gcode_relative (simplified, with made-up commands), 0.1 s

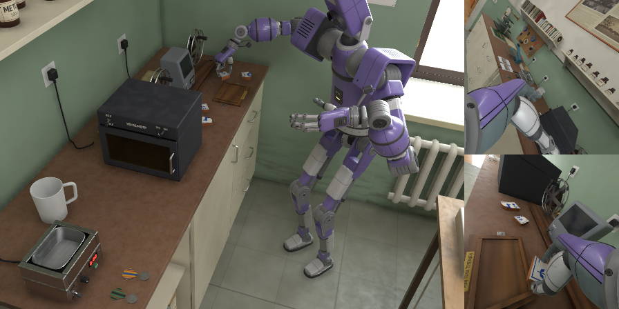R 264 -587 76, 0 5 -100, 100 5 0, 25, tips 15 18 124, 14 71 125, 6 45 62, -11 43 56. L 437 256 421, 27 -95 -17, -95 -29 11, 96, tips 15 12 123, 21 -106 124, 4 -106 125, -13 -107 122. Base. Camera 1250 1173 1205, -40 -66 -63, -87 48 4

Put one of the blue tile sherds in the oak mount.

T1 G91 G1 X-6.8 Y7.5 Z-3.5 A0.0 B-0.1 C4.2 S10.1
T1 M100 (thumb) -1.6 0.3 -0.2
